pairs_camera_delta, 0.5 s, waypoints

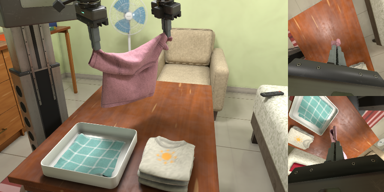R -152 -160 707, 2 81 59, -63 -45 64, 3. L 91 -246 882, 12 76 64, 64 44 -63, 3. Camera 510, 0 -90 -44

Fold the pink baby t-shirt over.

R: position x=-62 y=+7 z=+2 rotation rx=+2.5 ry=-6.0 rz=+2.2 grip=-2 | L: position x=-74 y=+0 z=+15 rotation rx=+2.1 ry=-6.7 rz=+2.5 grip=-2
